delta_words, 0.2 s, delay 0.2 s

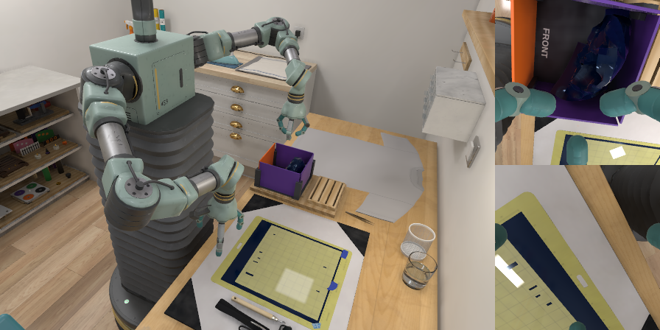R -47 744 730, -8 100 4, -5 -4 100, 125, tips 0 -71 147, 61 35 147, -61 35 146. L 202 628 1157, 0 100 0, 97 0 24, 39, tips 0 28 132, 24 -14 132, -24 -14 132. Base. Camera 1616, 3 56 83, 100 -5 0

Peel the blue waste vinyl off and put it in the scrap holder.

R right 0 open 1t500500500i500500500m500500500 L up 31 tipaway 0 open 1t500500500i501500500m499500500 B500500500
